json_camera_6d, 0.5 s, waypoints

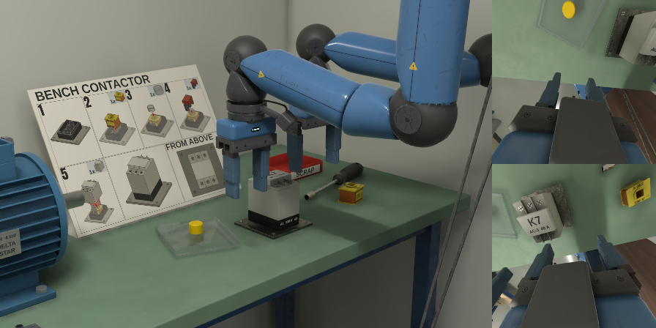R 131 -6 1498, 1 96 29, 79 -18 59, 86. L 1 40 1348, 0 96 29, 79 -18 59, 50. Base. Camera 559, -1 -96 -29
{"right": {"position": [0.131, -0.006, 1.498], "rotation": [-0.618, -0.221, 0.755, 0.786, -0.182, 0.590], "gripper": 0.086}, "left": {"position": [0.001, 0.040, 1.348], "rotation": [-0.618, -0.223, 0.754, 0.786, -0.179, 0.591], "gripper": 0.050}, "base": [0.000, 0.000, 0.000]}

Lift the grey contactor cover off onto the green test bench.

{"right": {"position": [0.132, -0.006, 1.497], "rotation": [-0.618, -0.222, 0.754, 0.786, -0.182, 0.590], "gripper": 0.086}, "left": {"position": [0.002, 0.040, 1.347], "rotation": [-0.618, -0.224, 0.754, 0.786, -0.180, 0.591], "gripper": 0.050}, "base": [0.058, 0.020, 0.079]}
